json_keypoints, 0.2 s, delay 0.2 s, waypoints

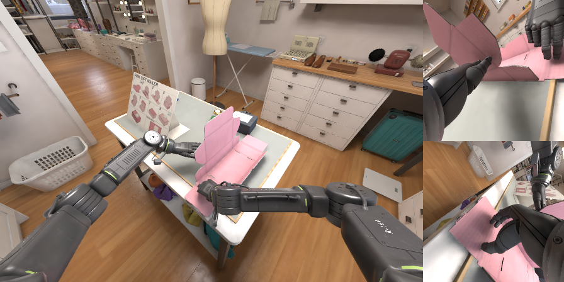R 437 12 826, 27 -14 -95, 61 79 6, 44, tips 13 11 105, 20 68 105, 6 68 105, -9 34 55, -18 33 50. L 589 83 864, 5 -37 -93, -14 92 -37, 24, tips 46 -87 62, 22 -120 82, 4 -128 88, -15 -121 82, -34 -104 70. Base. Head 0 43. Camera 136 0 1402, 74 0 -68, 0 -100 0
{"right": {"points": [405.0, 28.3, 940.5, 417.3, -13.5, 824.2, 456.5, 36.9, 827.8], "thumb": [12.6, 10.9, 104.7], "index": [20.0, 67.5, 105.5], "middle": [5.7, 67.6, 104.9], "ring": [-8.5, 34.1, 55.2], "little": [-17.5, 33.0, 49.9]}, "left": {"points": [583.5, 127.3, 975.3, 586.2, 103.3, 855.7, 592.1, 63.0, 872.0], "thumb": [46.4, -87.3, 62.3], "index": [21.8, -120.0, 81.9], "middle": [3.6, -127.6, 87.6], "ring": [-14.9, -121.4, 81.6], "little": [-33.6, -104.3, 70.5]}, "base": [0.0, 0.0, 0.000], "head": [0.000, 0.743]}

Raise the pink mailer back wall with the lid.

{"right": {"points": [406.1, 26.0, 936.5, 419.3, -14.1, 819.9, 457.7, 35.3, 824.1], "thumb": [17.8, 12.0, 104.3], "index": [20.0, 67.3, 105.5], "ring": [-8.6, 34.5, 54.0], "little": [-17.2, 33.1, 50.0]}, "left": {"points": [554.6, 204.1, 935.7, 562.4, 182.5, 815.9, 576.0, 143.9, 831.8], "thumb": [46.5, -87.3, 62.4], "index": [22.6, -119.3, 82.4], "middle": [3.6, -130.8, 83.2], "ring": [-15.1, -122.1, 80.9], "little": [-34.0, -104.1, 71.1]}, "base": [-0.4, -0.9, 0.001]}
